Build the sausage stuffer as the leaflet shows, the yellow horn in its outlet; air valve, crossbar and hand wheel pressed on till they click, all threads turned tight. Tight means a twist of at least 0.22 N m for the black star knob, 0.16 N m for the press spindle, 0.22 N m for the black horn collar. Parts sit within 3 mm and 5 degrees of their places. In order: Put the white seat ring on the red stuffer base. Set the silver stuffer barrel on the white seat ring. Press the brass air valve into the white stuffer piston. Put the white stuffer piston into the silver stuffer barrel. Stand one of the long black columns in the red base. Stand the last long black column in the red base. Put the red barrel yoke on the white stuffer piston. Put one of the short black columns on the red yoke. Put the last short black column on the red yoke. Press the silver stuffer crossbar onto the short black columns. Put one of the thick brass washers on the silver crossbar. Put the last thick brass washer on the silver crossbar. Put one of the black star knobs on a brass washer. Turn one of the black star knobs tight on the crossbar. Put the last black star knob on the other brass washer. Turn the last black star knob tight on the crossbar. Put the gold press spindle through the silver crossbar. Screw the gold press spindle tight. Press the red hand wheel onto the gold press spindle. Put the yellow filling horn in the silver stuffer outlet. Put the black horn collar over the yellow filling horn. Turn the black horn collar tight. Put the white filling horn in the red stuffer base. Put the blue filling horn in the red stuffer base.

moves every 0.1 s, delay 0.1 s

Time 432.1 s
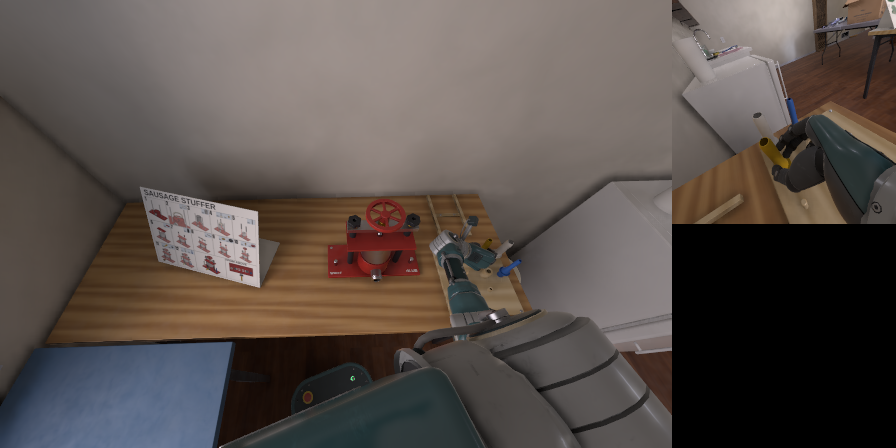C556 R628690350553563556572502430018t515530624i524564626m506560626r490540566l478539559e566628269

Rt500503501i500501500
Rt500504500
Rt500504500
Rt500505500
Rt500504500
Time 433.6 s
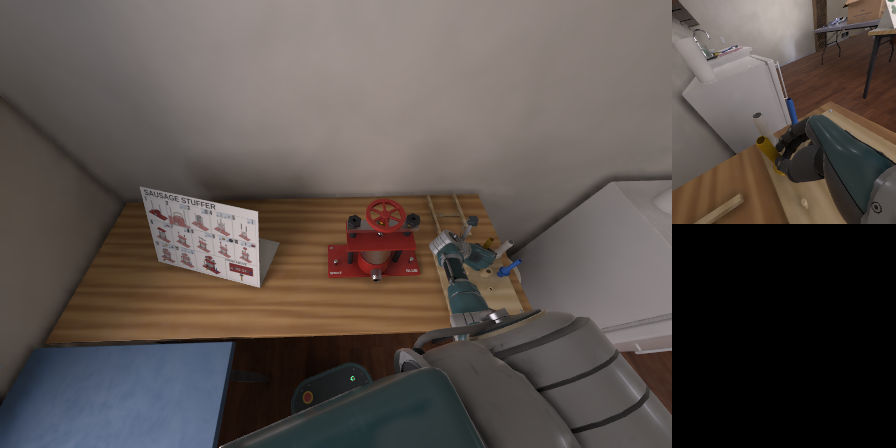C556 R628690351553563556572502430001t515543623i524563626m506555624r490541562l479540556e566628269

Rt500499500i500500499m500501500r500499501l500500501
Rt500498500i500501500m500502500
Rt500498500i500502500m500503500
Rt500497500i500502500m500503500
Rt500496500i500503500m500504500
Rt500488501i500508500m500509501r500500501l500500501
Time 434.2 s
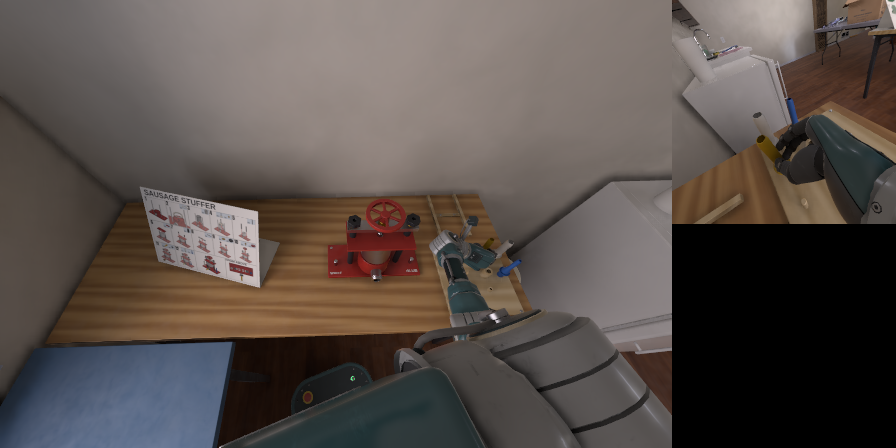C556 R628690351553563557572502430008t515539623i524566626m506558624r490540563l479539557e566628269

Rt500484501i500513500m500513501r500500502
Rt500486501i500509500l500500502
Rt500491500i500503499
Ri500497500
Ri500495500m500501500
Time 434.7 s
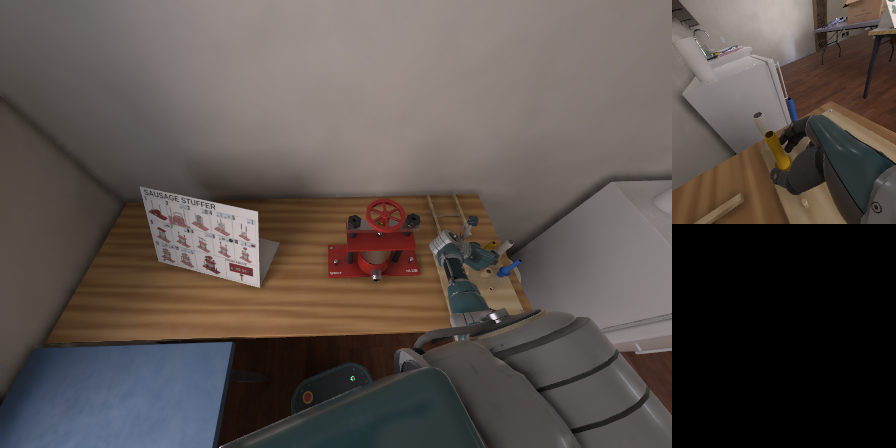C556 R628690351553563557572502430036t515523624i524575625m506571625r490540565l478539559e566628269

hold
Rr500501501
hold
hold
R498494498501500500500
R497490498
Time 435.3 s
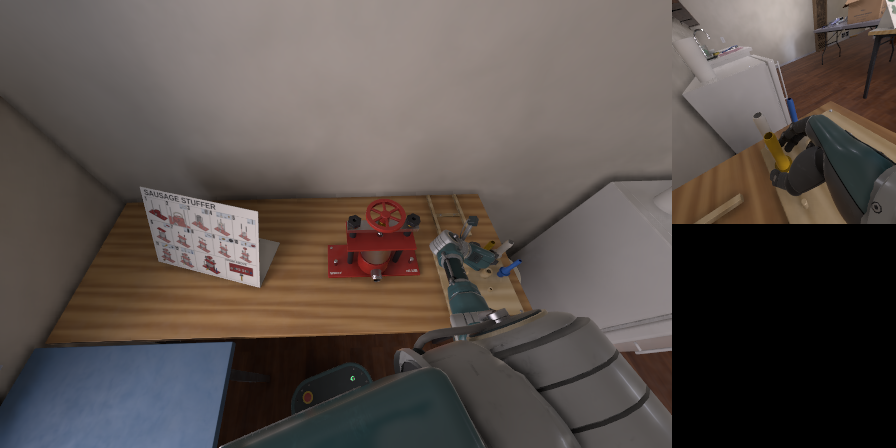C556 R628690350553563557572502430035t515522624i524572625m507572625r490541566l478539559e566628268

R497493497501499500500
Rt500503500i500497500m500498500
R499499499t500505500i500495500m500495500
R499499500i500495500
Rt500504500i500495500m500495500
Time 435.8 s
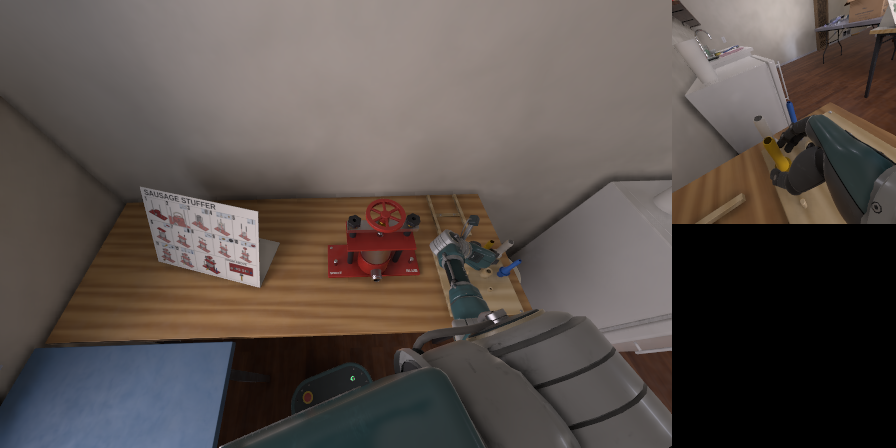C556 R627688350553562558572503431028t515525624i524568625m506569625r490541566l478539559e566628266

Rt500504500i500495500m500495500
Rt500504500i500494500m500495500
Rt500504500i500499500m500495500
Rt500504500m500495500
Rt500504500m500495500
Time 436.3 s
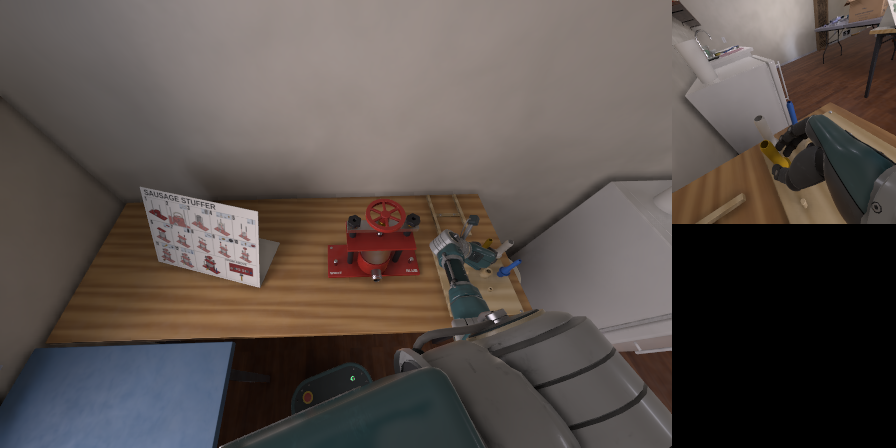C556 R627688350553562558572503431018t515531624i524564626m506562625r490541566l478539559e566628266

Rt500504500m500495500
Rt500504500m500495500
Rt500504500m500495500
Rt500504500m500495500
Rt500504500m500496500
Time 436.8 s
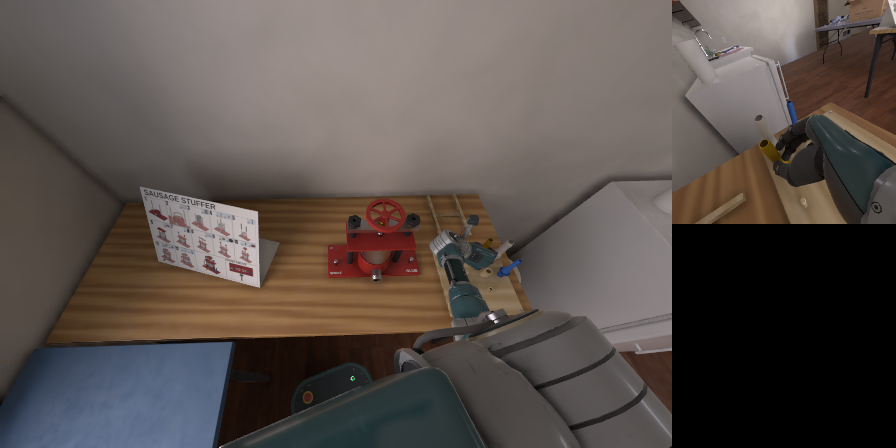C556 R627688350553562558572503431008t515537624i524565626m506554625r490541566l478539559e566628266

Rt500504500
Rt500504500
Rt500502499i499496499m500498499
Rt501509496i499493498m499495497r500500498l501500498
Rr500500497
Rt500505498i500496499m499496498l501500497
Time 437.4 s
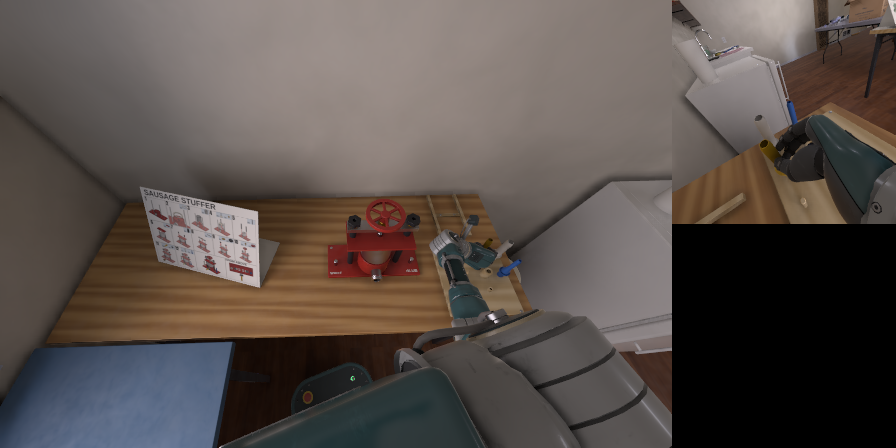C556 R627688350553562558572503431000t515542624i524564625m506551625r490541566l479539559e566628266

R499499499m500497499r500500497
Rr500500497l500500498
Rl500501498
Rr500501498
hold
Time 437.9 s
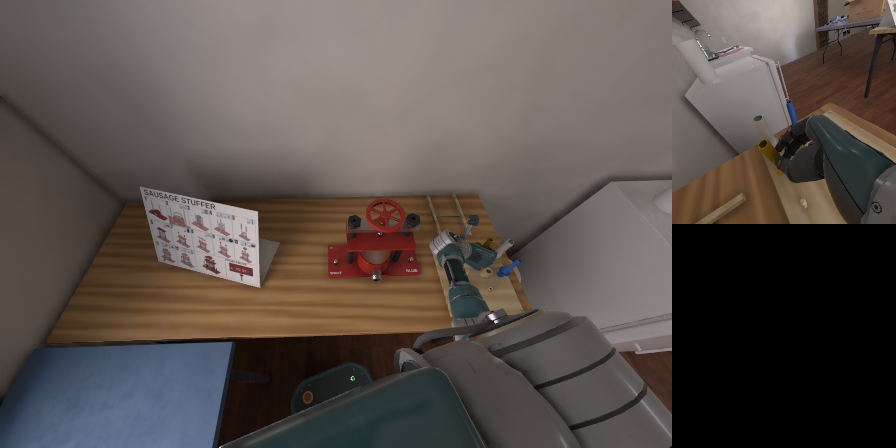C556 R627688350553562558572503431000t516542623i524563625m506551625r490541561l479540555e566628266

Rt500502499m500498499
Rt500501500i500499500m500499500
Rt500499500i500501500m500501500r500499501
Rt500499500i500502500m500502500
Rt500498500i500502500m500502500
Rt500497500i500502500m500503500
Rt499493500i500506500m500507500l500499501
Rt499486501i500511500m500516500r500500502l500499502
Rt499484501i500512500m500517500l500499503
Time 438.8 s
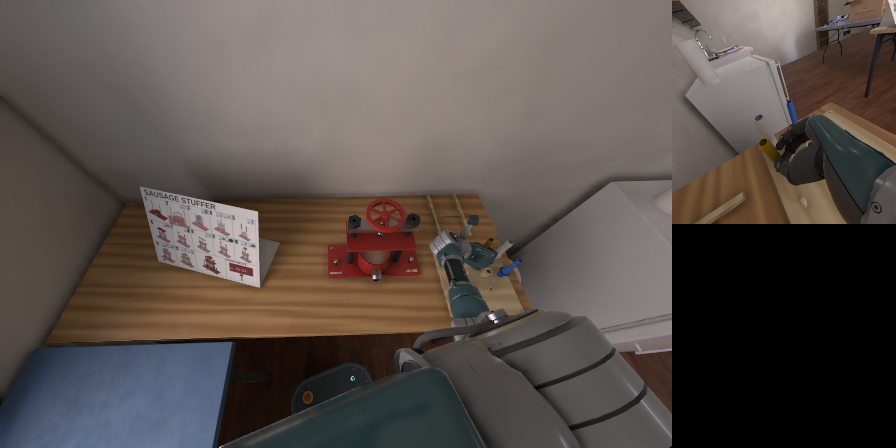C556 R627688350553562558572503431006t516539623i524566625m506554625r491540561l479540555e566628266

Rt500487501i500507500m500513500r500500502
Ri500501500r500500502l500500502
Ri500497500r500500502l500500502
Ri500496500
Rt500499500i500496500r499500501
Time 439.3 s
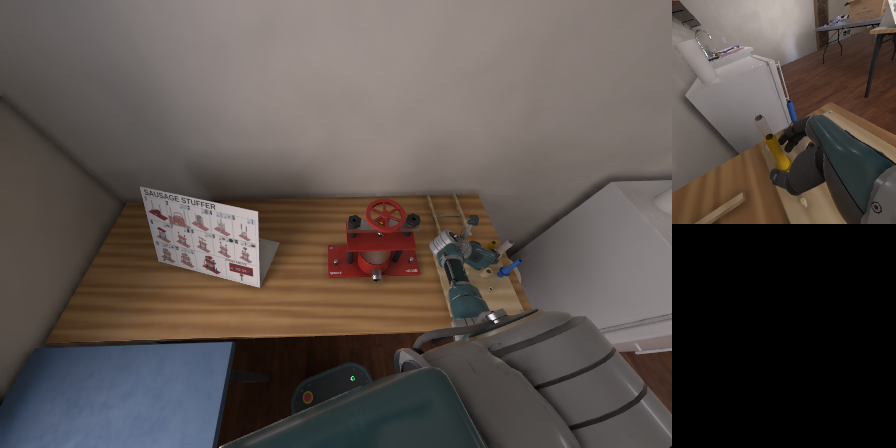C556 R627688350553562558572503431036t515523624i524576625m506572625r491540565l478539558e566628266

hold
hold
Rr500500501
R502498499
R507496498501499501500
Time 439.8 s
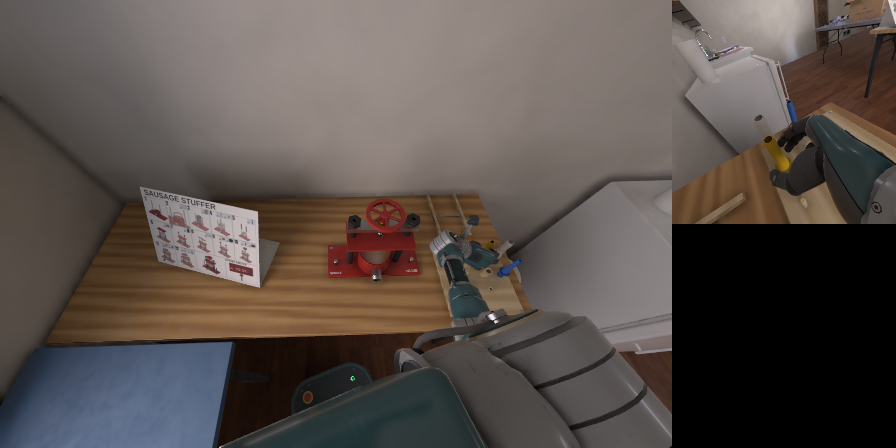C556 R627688350553562558572503431035t515522624i524572625m506572625r490540566l478539559e566628266

R509497498
R507500498
R503501499t500505500i500495500m500495500
hold
Rt500505500i500495500
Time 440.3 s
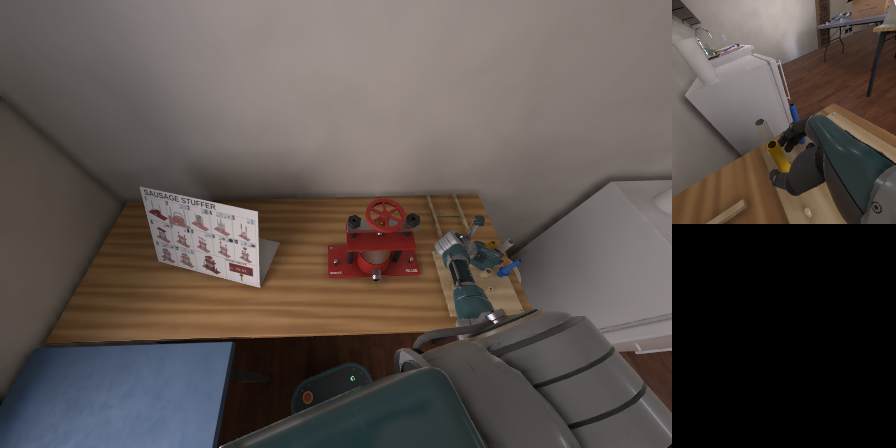C556 R630688350552562559573504432031t515524624i524570625m506570625r490540566l478539559e568628266

Rt500505500i500495500m500495500
Rt500504500i500495500m500495500
Rt500504500i500495500m500495500
Rt500504500i500494500m500495500
Rt500504500i500495500m500495500
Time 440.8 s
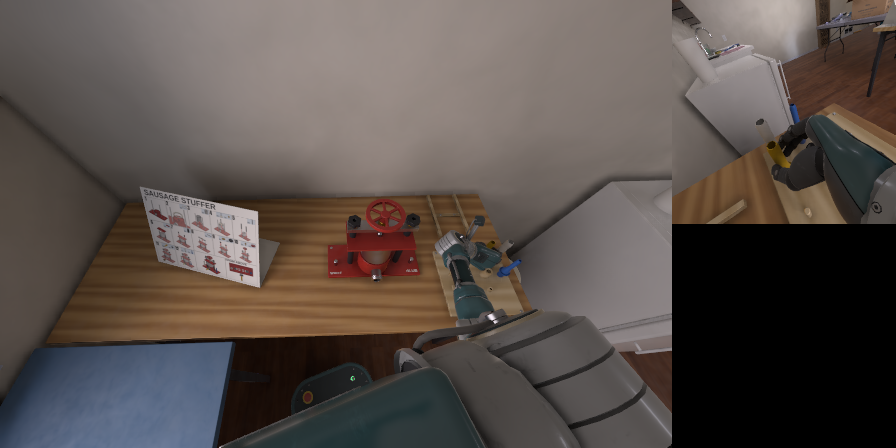C556 R630688350552562559573504432018t515530624i524563625m506563625r490540566l478539559e568628266

Rt499500500i500498500m500495500
Rt500506498i499497499m500498499
Rt501517495i498493497m499495497r500500497l501500498
R499499499500499500500t502521493i498491497m499494496
R499499499t502519494r500500497l501501497
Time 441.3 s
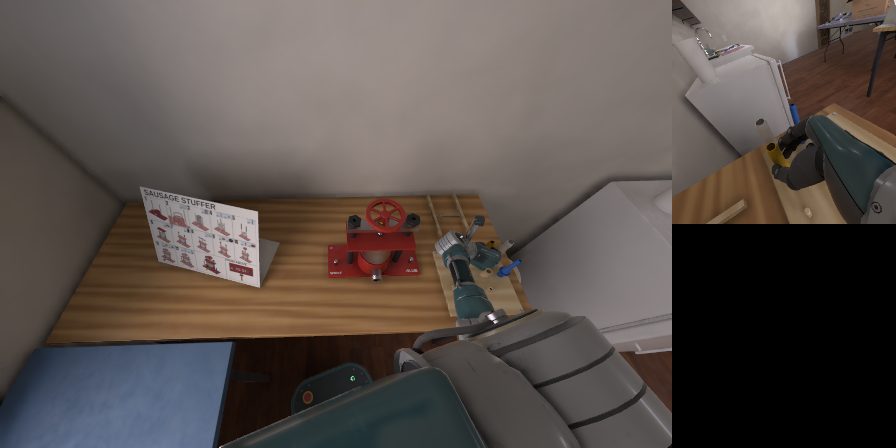C556 R630688350552562559573504432013t515532624i524560626m506560625r490540565l479539558e568628265

Ri498490497m500492497r500500497l501500497
Ri498489496r500500497
Rr500500497l500500498
R500492499
R500478498r500501497l500500498
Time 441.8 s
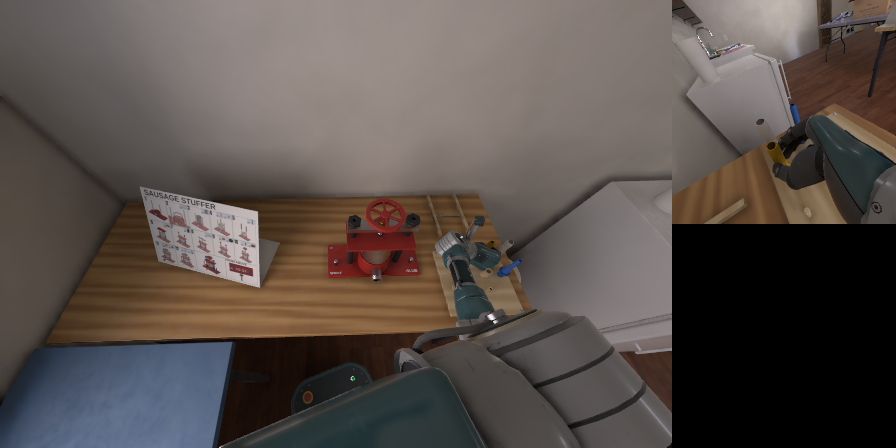C556 R630687350551562559574504432012t515532624i524560626m506559625r490540561l479540555e568628265

R499468497499497497500
R495466494497491492500t502519493r500501497l500501498e516497476
R489471492494485487500t503522492i498488496m499491496l500501498
R485478490492480483500t503524491i498487495m499490495r500501498
R484483490491477481500t503525490i498486495m499489495r500501499l500501499
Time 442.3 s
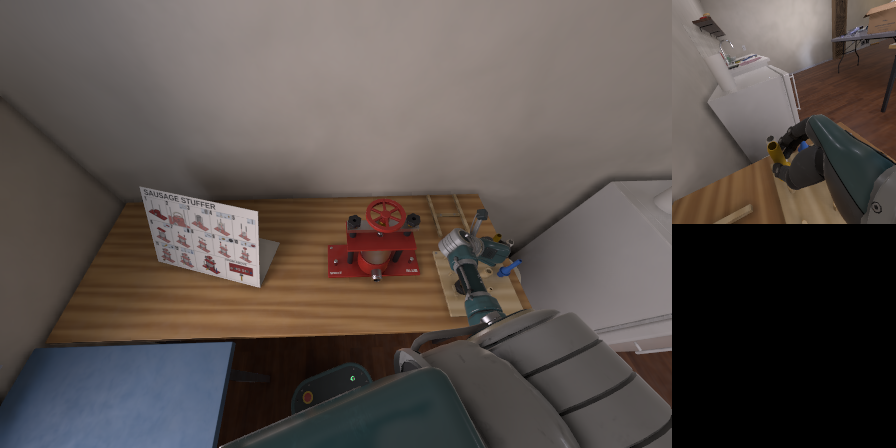C556 R627672348550560563583489445012t515533624i524560626m506559625r490541557l478541552e576626251

R483486490491476481500
R482488490491476481500r499502499
R482489490491476480500e527478477
R480490489491476480500
R477492487491476481500
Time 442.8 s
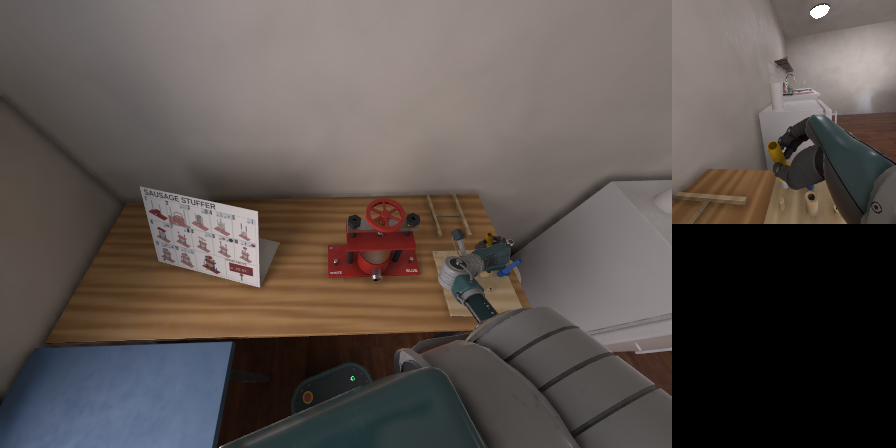C556 R617665344540556573586451490011t515533624i525560626m505559625r490543556l478541551e589616236

R473494484491476481500
R471495482491476481500
R468498481491476481500
R465500480491476481500e520474495
R461502478491476481500e518476499
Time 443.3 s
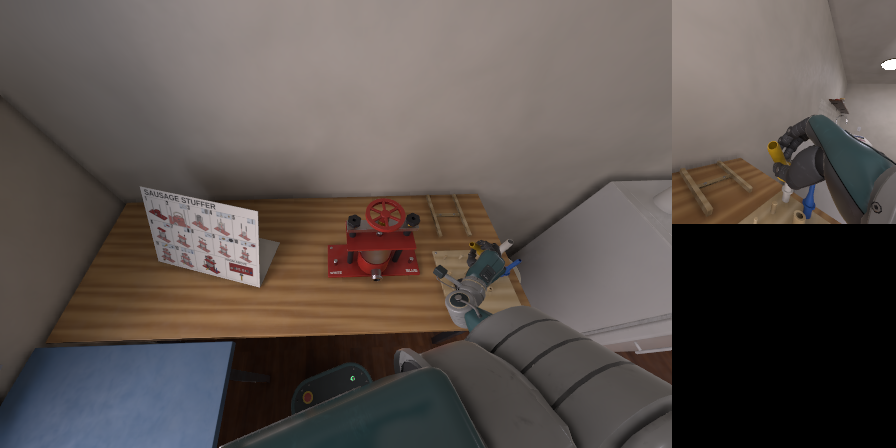C556 R603662336528557577562428531011t515533624i525560626m505559625r490543556l478541551e597605229

R458503476491476481500e516477500
R456505474491476480500e513480502
R453507472491476480500e511483504
R451509471491477481500e509486505
R450510471491477481500
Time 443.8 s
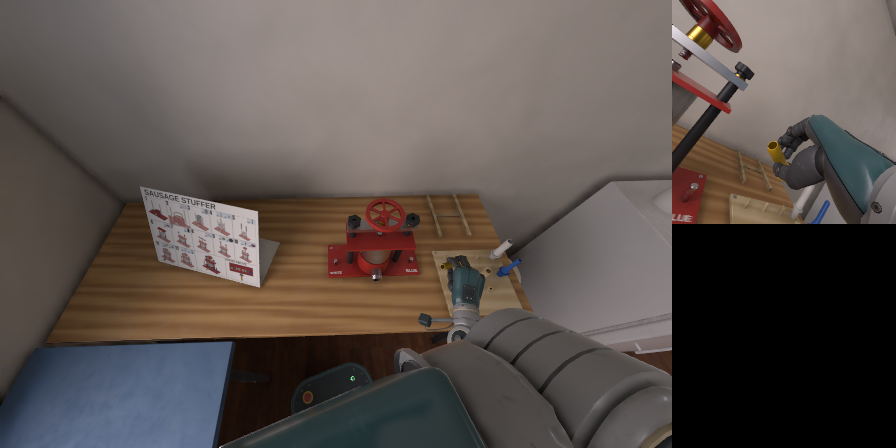C556 R579665322515563576512422562011t515533624i525560626m505559625r490543556l478541551e605594229

R451511472491476481500
R453512473490476481500t504524491i497485494m500489494
R456512476490476481500
R459513478490476481500
R463514481491476481500
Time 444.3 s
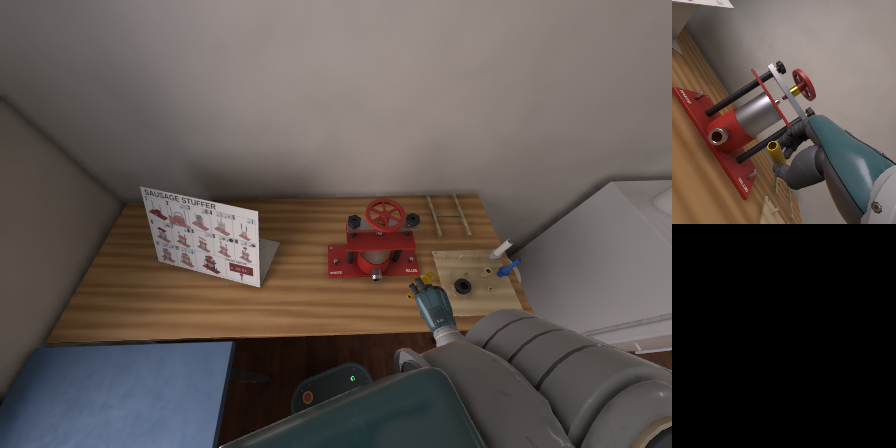C556 R553671307507572569457440567011t515533624i525560626m506559625r490543556l478541551e609589232

R467515484491477480500
R472516488490477480500
R476517491489477481500
R481517494490476481500e503501525
R486518497490476481500e503500540
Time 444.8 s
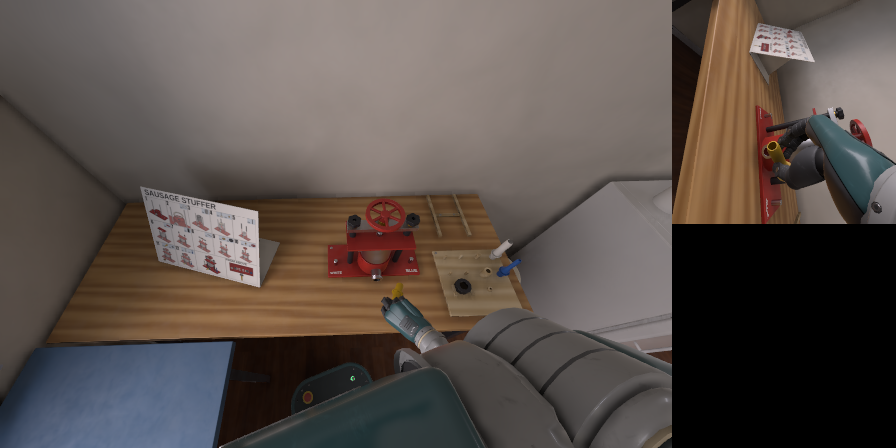C556 R536681297508582557412479543011t515533624i525559625m506559625r490543556l478541551e610590241

R489518501490477481500e501498552
R491517504491479482500e496499556
R493516506492480483500e493500549
R493514509492482484500e490502543
R494511512493486487500
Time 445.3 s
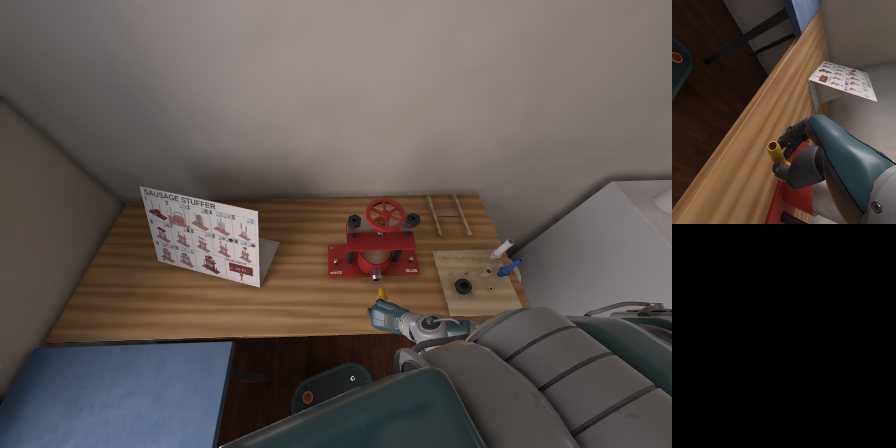C556 R531690296514586548401511508011t515533624i525559625m506559625r490543556l478541551e608590262

R497505515496492493500
R498501514
R499500507
hold
hold
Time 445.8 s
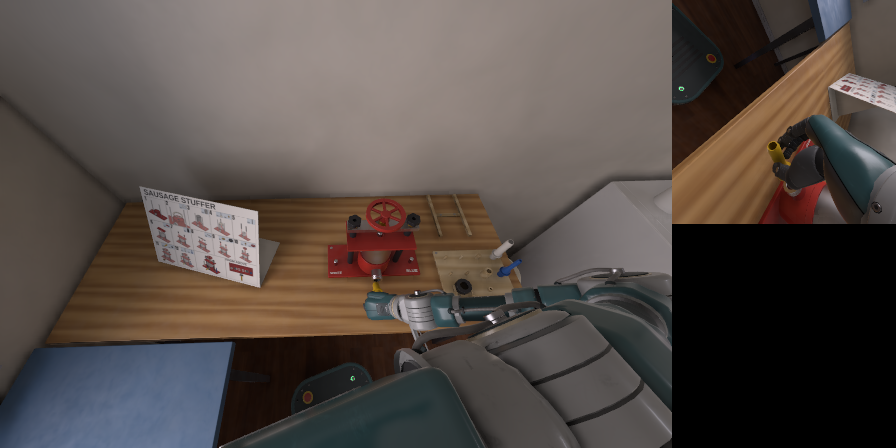C556 R529693303517588545403523493011t515533624i525559625m506559625r490543556l478541551e605591273

R499499500
hold
hold
hold
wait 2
R500500499i496484494m500489495
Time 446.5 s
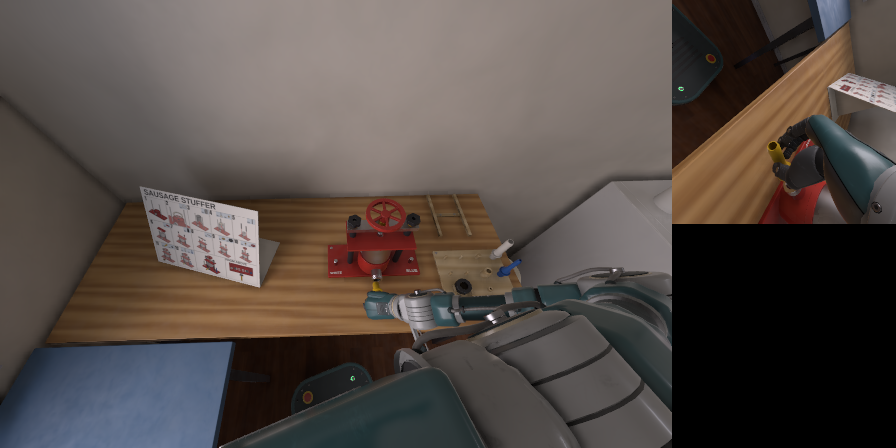C556 R529693303517588545403523493011t515533624i525559625m506559625r490543556l478541551e605591274

hold
hold
R499500499
hold
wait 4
R500498497503500500500
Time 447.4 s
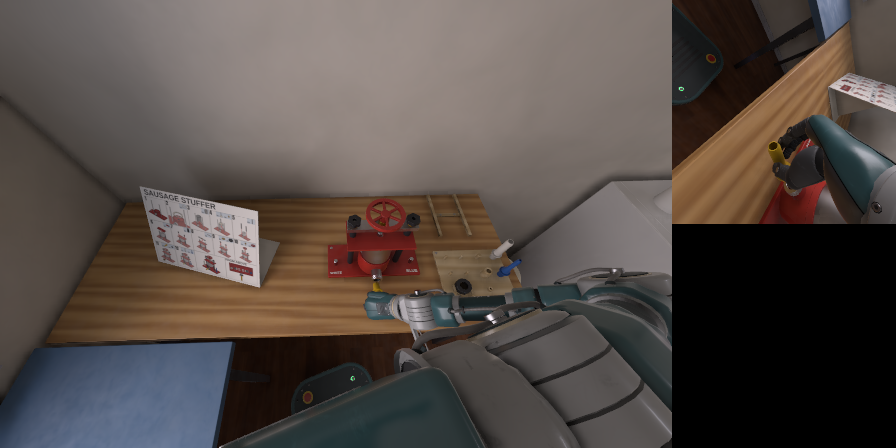C556 R529693303517588545403523493011t515533624i524559626m507559625r490543556l478541551e605591273

R501496496506500500500
R501496497505500500500
R500498501
hold
Rt505525490m499490495
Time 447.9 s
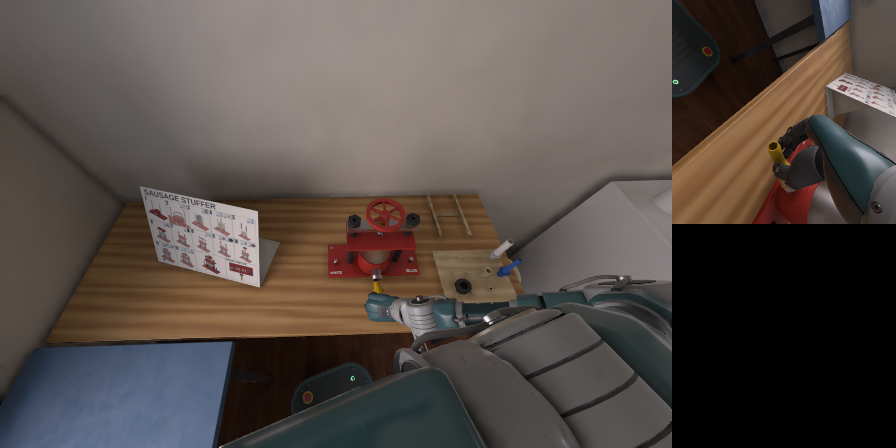C556 R530692303517585550403523495011t515533624i524559626m507559625r490543556l478541551e606591271

hold
hold
hold
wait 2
R499500500
R499500502
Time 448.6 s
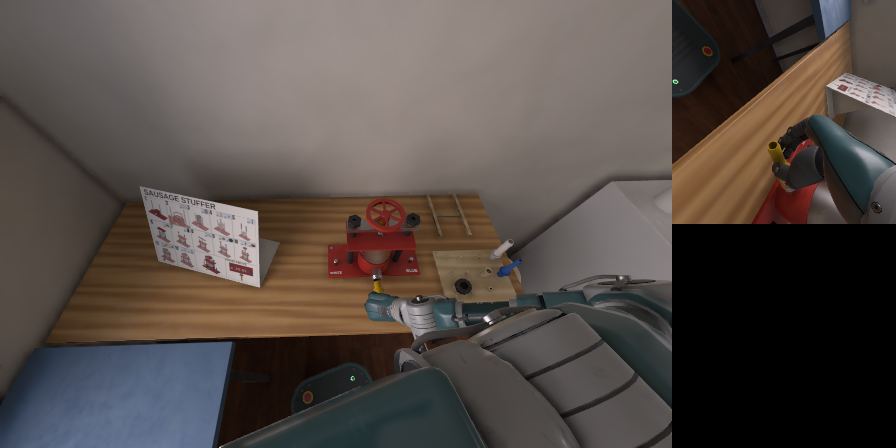C556 R530692303517585550403523495011t516533624i524560626m507558625r490543556l478541551e606591271

R499500503
R499500503
R499500503
R500500502
R500500502
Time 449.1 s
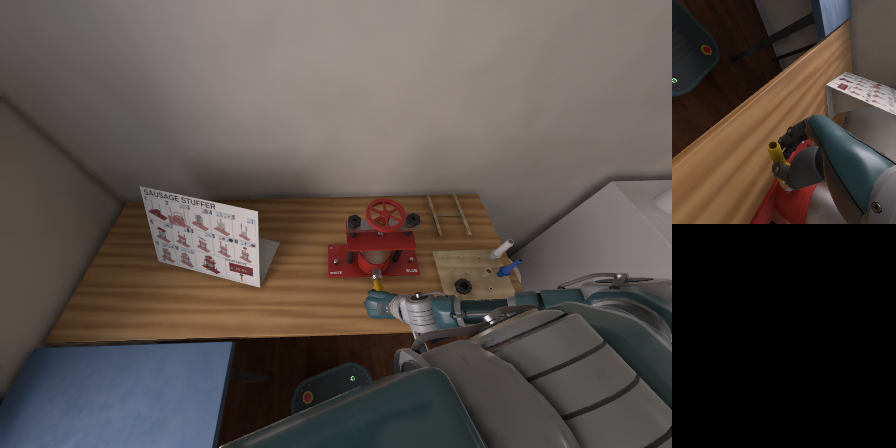C556 R530692305517585550403523495011t516533624i524560626m507558625r490543556l478541551e605591271

hold
R499499500
R499498500
R499497500501500500500
R499498499502500500500
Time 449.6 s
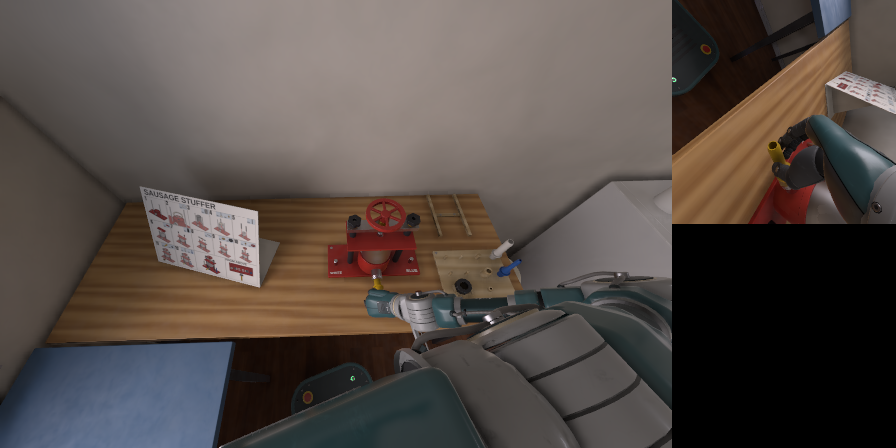C556 R530692305517585550403523495011t516533624i524560626m507558625r490543556l478541551e605591272

R499501498504500500500
R499504497507500500500
R499505497508500500500t503525490m499491496
R498506497508500500500
R499506498508500500500
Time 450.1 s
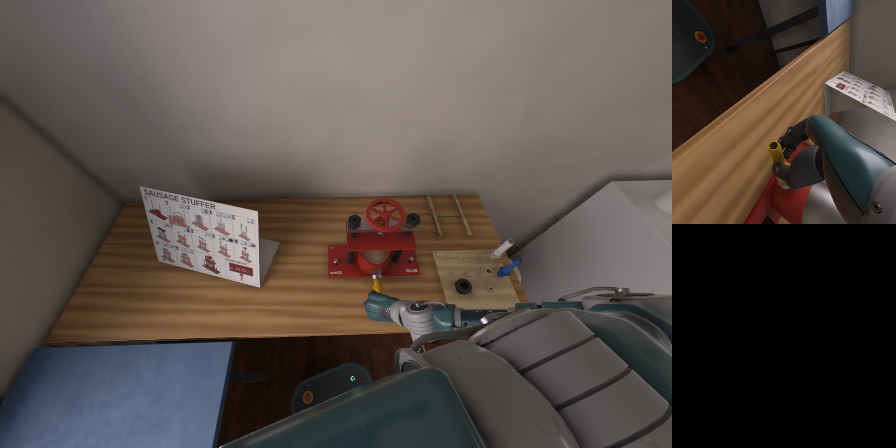C556 R530693305517579559403523497011t516533624i524560626m506559625r490543556l478541551e605594267

R499506498508500500500
R498505499507500500500
R499504500506500500500
R499503501505500500500
R499503501
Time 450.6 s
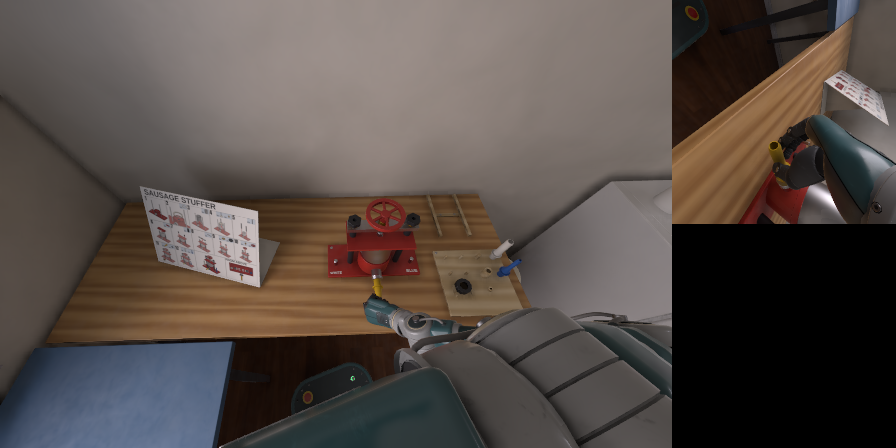C556 R530696306517571568403523501011t515533624i524560626m506559625r490543556l478541551e604599258

R499502503501500500500
R499501504501500500500
R499500504
R499500504
R499500505
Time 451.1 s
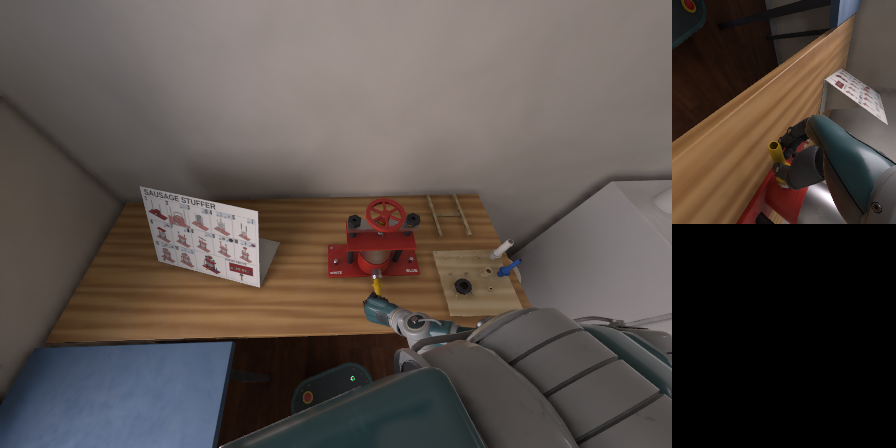C556 R530696308517570570403523501011t515533624i524560626m506559625r490543556l478541551e603601257

R499500505
R499500505
R499500505
R499500505
R499499505
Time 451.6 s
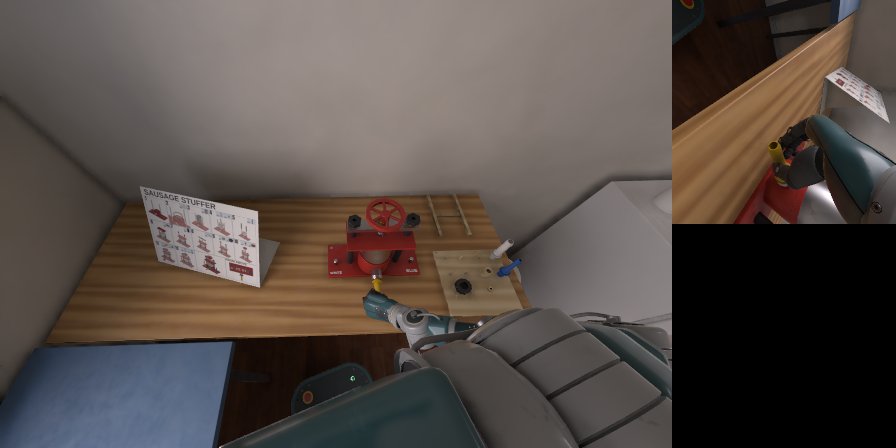C556 R530697311517570570403523501011t515533624i524560626m506559625r490543556l478541551e602601259

R499499503
hold
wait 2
R499500501
hold
hold
